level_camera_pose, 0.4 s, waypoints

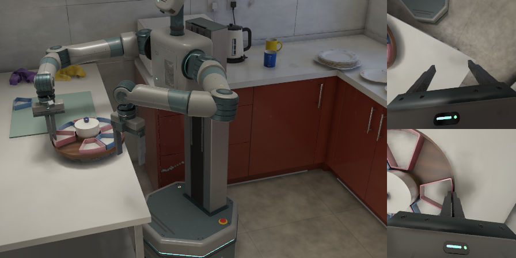R -616 1015 1797, 0 100 0, -95 0 -32, 4. L -237 925 1493, 0 100 0, 79 0 -61, 104. Base. Camera 1104, 0 48 88, 100 0 0
R346754699500600500405500468004 L441731623500600500579500439104 B500500500

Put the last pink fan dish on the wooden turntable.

R346755699500600500405500468000
